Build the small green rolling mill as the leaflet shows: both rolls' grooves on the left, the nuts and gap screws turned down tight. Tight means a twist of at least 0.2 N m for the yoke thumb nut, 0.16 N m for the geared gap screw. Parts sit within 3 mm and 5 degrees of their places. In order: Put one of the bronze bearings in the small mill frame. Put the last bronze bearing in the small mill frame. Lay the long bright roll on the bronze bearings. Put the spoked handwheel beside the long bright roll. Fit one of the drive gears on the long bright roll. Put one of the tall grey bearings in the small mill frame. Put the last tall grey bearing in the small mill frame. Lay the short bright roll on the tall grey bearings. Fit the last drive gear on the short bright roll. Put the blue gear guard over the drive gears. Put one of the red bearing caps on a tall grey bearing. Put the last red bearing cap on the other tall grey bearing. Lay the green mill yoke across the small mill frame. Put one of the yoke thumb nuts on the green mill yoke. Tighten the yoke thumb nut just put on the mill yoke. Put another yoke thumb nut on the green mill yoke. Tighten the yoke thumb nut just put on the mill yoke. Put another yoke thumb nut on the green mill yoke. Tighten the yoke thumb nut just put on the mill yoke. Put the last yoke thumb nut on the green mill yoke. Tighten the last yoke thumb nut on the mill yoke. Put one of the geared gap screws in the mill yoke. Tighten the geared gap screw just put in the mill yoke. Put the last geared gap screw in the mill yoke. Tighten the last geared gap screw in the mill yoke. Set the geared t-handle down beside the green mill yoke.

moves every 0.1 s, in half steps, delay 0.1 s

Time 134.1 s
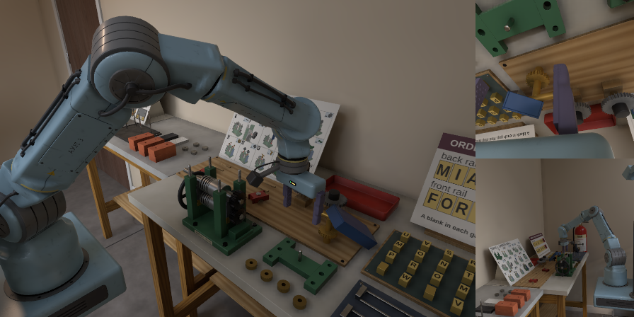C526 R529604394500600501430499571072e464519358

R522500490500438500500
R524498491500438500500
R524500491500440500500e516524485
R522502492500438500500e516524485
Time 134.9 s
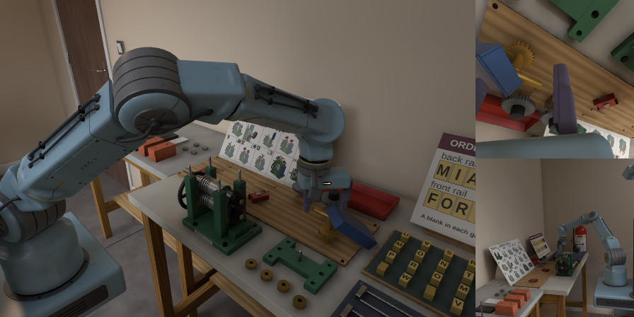C526 R540604390499600500401499485072e471529354

R522502492502438499500
R521500494502446499500
R519500492499452498500
R521502494499454498500
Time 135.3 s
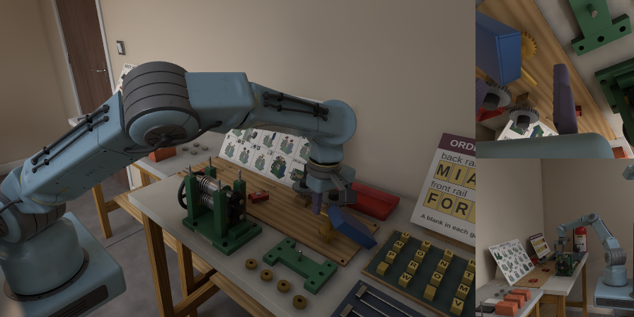C526 R544604389500600500416500445072e473533354

R521502494502456499500
R521502494505456491500
R522502495509456483500
R522502495511456476500e491510456
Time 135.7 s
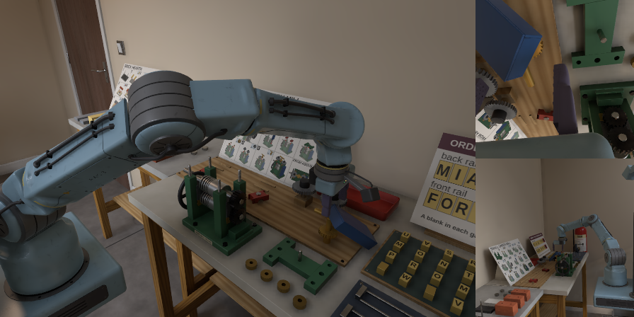C526 R549604387506600504440507421072e474535351

R523502497509456470500e487510449
R522500495504458466500
R523500497500458462500
R525500496495460458500
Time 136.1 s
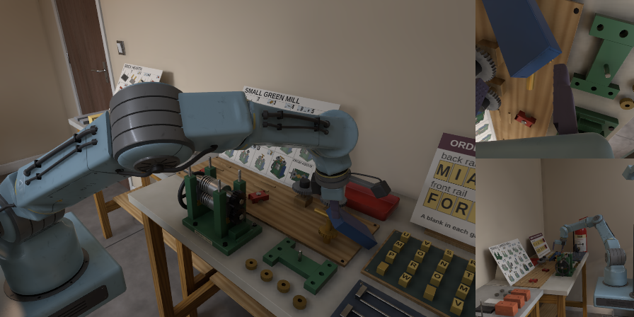C526 R554605387528595513473521406072e471536341

R525500493491462456500
R526498494485464453500
R523498494482468453500e483488485
R512498498489480470500
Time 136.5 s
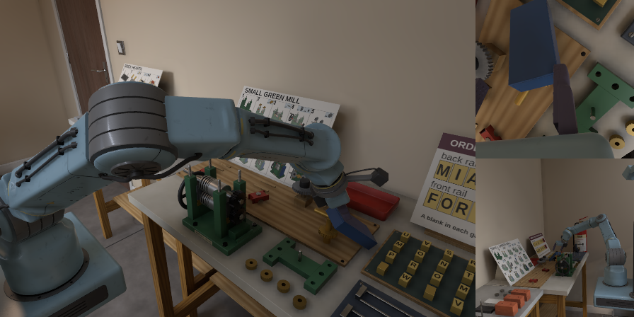C526 R560604385555582515506514401072e467534336

R503500500
hold
R500500500500500500500
R500504500
R497518500501502502500
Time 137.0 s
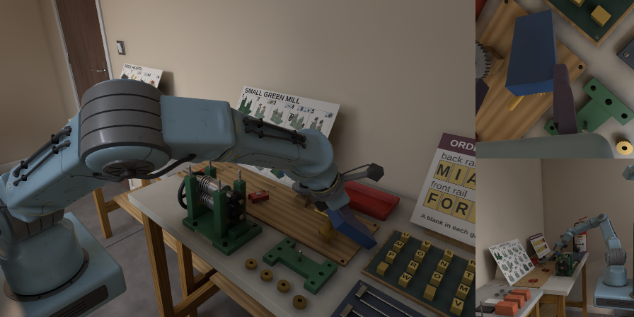C526 R560604385558580516510513401072e466534336

R494534502504502502500
R495534504504502502500
R498526504
R498522507
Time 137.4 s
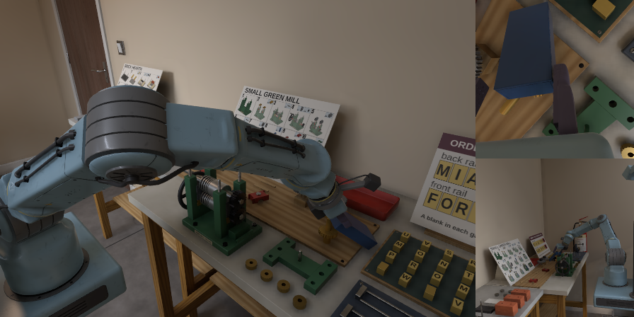C526 R559611386557580517509515401072e468536336

R499520506
R500512503
hold
hold
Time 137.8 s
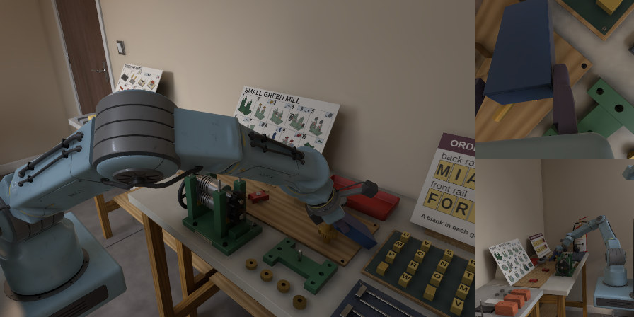C526 R559614387557580517509515401072e469537336

R500500500500500500460
R500500500500500500460
R500500500500500500460
R500500500500500500460
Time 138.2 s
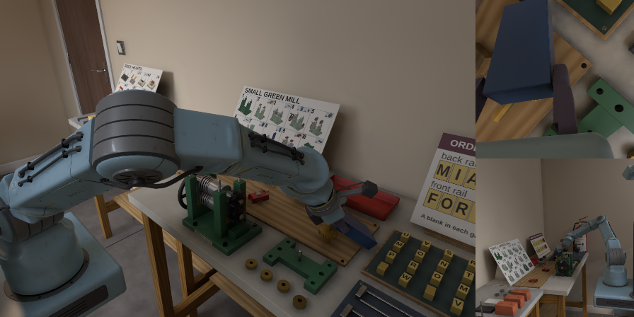C526 R559614387557580517509515402060e469537336

R500500500500500500490
R500500500500500500490
R500500500500500500490
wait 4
R490484490
R479468481
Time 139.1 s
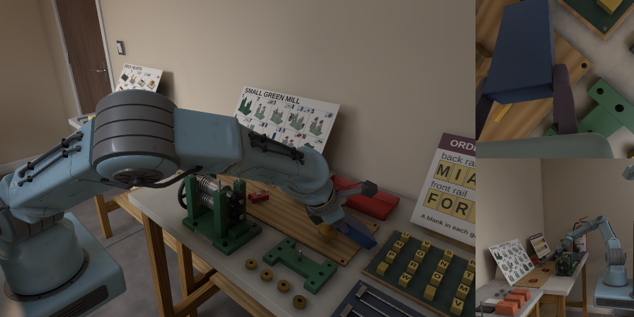C526 R559614387557580517509515402060e468536336

R474458474500500500500
R477456478e468476477
R486432488501502504500e470476485
R490406498505506509500e472470497
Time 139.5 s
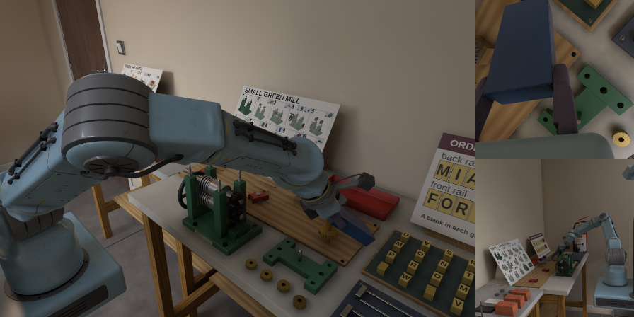C526 R554604382557581517508515401060e461530332

R481400505507508512500e470464504
R463412509508512517500e467460506
R444440514511520527500
R430468518516526539500
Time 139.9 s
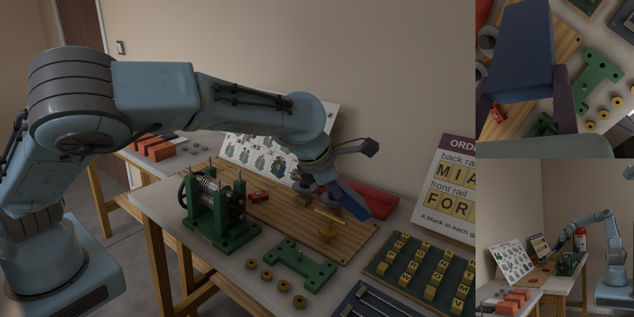C526 R548584383548586517498520402060e454522333

R417490518515530544500
R407500521513534546500
R404506524511534545500
R408512520505534545500
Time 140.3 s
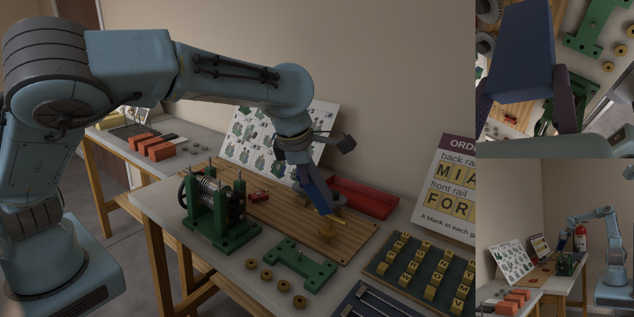C526 R529582387523596519468525409060e449516336

R407522518502536544500e489486509
R404534518501536546500
R407546515498536545500
R420550515494534541500
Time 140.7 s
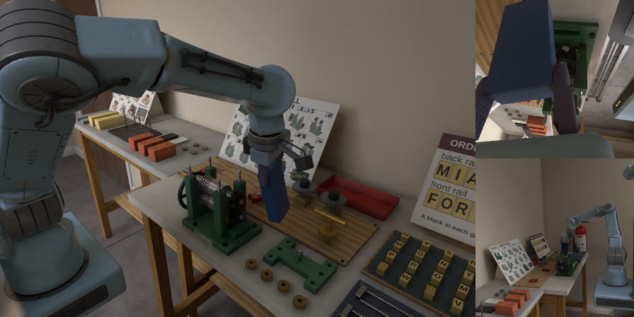C526 R508587391494598518439511421060e447514337

R453534509496522527500
R484512503
hold
hold
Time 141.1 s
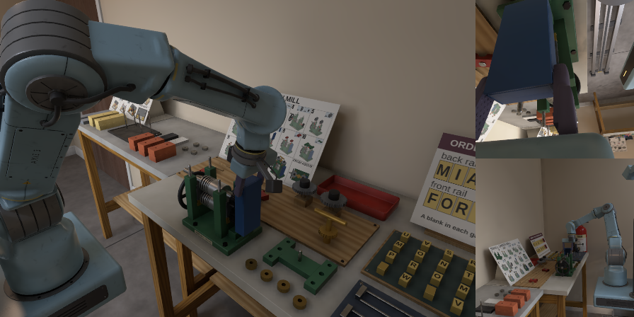C526 R500593393481597517429498430060e449514338

R492502509
R483506517
R479506519
R483506517
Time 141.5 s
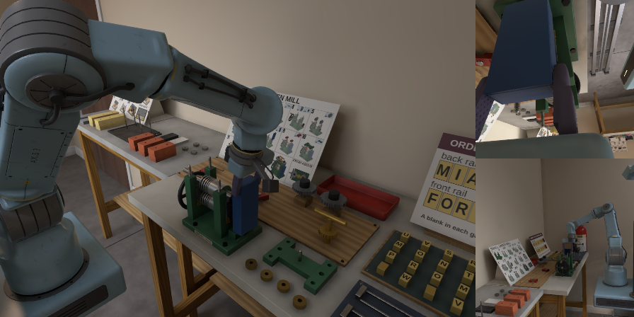C526 R497594395481597517429498430060e448513339

R489502512503500500500
hold
R500500500
hold
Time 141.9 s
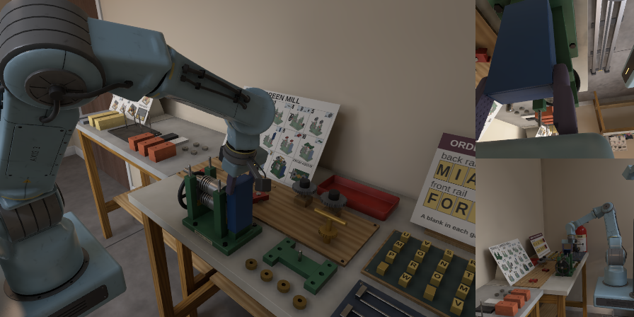C526 R495595397481597518429499430060e448513339

hold
R500504500
R500508500
R500510500
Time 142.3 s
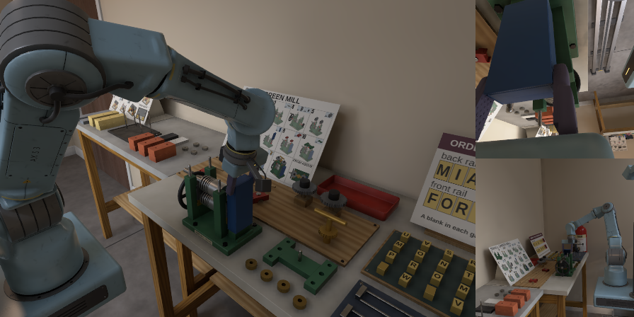C526 R495595397481597518429499430060e448513339

R500510500
R500508500
R498508501
R497508503
